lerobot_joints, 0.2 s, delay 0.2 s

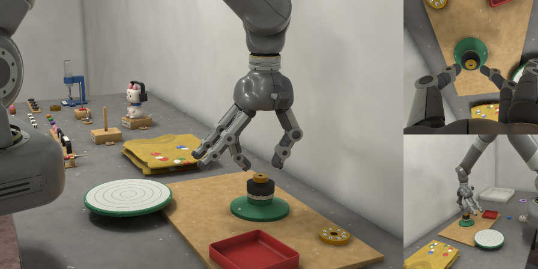R joints -23 34 -37 110 13 54 161, 565 -64 120, -1 1 -100, -90 43 1, 42, tips 0 -34 176, 30 122 160, 0 32 178, -30 122 160. Torso joints 754. Camera -114 -771 453, 58 77 -28, 80 -60 -1
{"j1.pos": -22.7, "j2.pos": 33.5, "j3.pos": -37.2, "j4.pos": 109.7, "j5.pos": 13.5, "j6.pos": 54.1, "j7.pos": 161.5, "grip.pos": 28, "thumb_x.pos": 0.0, "thumb_y.pos": -33.7, "thumb_z.pos": 175.7, "index_x.pos": 30.3, "index_y.pos": 121.9, "index_z.pos": 159.6, "middle_x.pos": 0.0, "middle_y.pos": 31.5, "middle_z.pos": 177.9, "ring_x.pos": -30.3, "ring_y.pos": 121.6, "ring_z.pos": 159.8, "t1.pos": 754.1}

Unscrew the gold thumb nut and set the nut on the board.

{"j1.pos": -24.5, "j2.pos": 36.9, "j3.pos": -39.3, "j4.pos": 110.3, "j5.pos": 19.1, "j6.pos": 52.4, "j7.pos": 158.2, "grip.pos": 22, "thumb_x.pos": 0.0, "thumb_y.pos": -31.8, "thumb_z.pos": 176.4, "index_x.pos": 30.3, "index_y.pos": 126.3, "index_z.pos": 156.0, "middle_x.pos": 0.0, "middle_y.pos": 29.8, "middle_z.pos": 178.4, "ring_x.pos": -30.3, "ring_y.pos": 126.1, "ring_z.pos": 156.3, "t1.pos": 753.0}
